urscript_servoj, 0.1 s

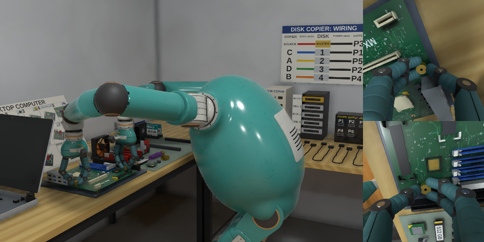R joints 121 11 -77 85 -89 88 -70, 377 173 35, 1 0 -100, 98 -18 1, 6, tips 0 -12 145, 12 12 146, -12 11 146. L joints 108 101 -89 115 -83 72 95, 453 384 34, 4 0 -100, 52 85 2, 6, tips 0 12 144, 12 -11 146, -12 -12 146. Torso joints 377. Base. Camera -416 1470 500, 39 -90 -19, -92 -40 -1
servoj([2.1095, 0.1967, -1.3468, 1.4830, -1.5584, 1.5296, -1.2226]) # right
rq_move(242) # right
set_thumb([0.000, -0.012, 0.145]) # right
set_index([0.012, 0.012, 0.146]) # right
set_middle([-0.012, 0.011, 0.146]) # right
servoj([1.8816, 1.7600, -1.5602, 2.0009, -1.4476, 1.2578, 1.6618]) # left
rq_move(242) # left
set_thumb([0.000, 0.012, 0.144]) # left
set_index([0.012, -0.011, 0.146]) # left
set_middle([-0.012, -0.012, 0.146]) # left
set_torso([0.377])
set_base([0.000, 0.000, 0.0000])

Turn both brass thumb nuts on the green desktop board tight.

servoj([2.1092, 0.1969, -1.3465, 1.4825, -1.5571, 1.5300, -1.2201]) # right
rq_move(235) # right
set_thumb([0.000, -0.014, 0.145]) # right
set_index([0.012, 0.014, 0.146]) # right
set_middle([-0.012, 0.013, 0.146]) # right
servoj([1.8815, 1.7600, -1.5605, 2.0014, -1.4501, 1.2571, 1.6607]) # left
rq_move(235) # left
set_thumb([0.000, 0.014, 0.144]) # left
set_index([0.012, -0.014, 0.146]) # left
set_middle([-0.012, -0.014, 0.146]) # left
set_base([0.000, 0.000, -0.0004])
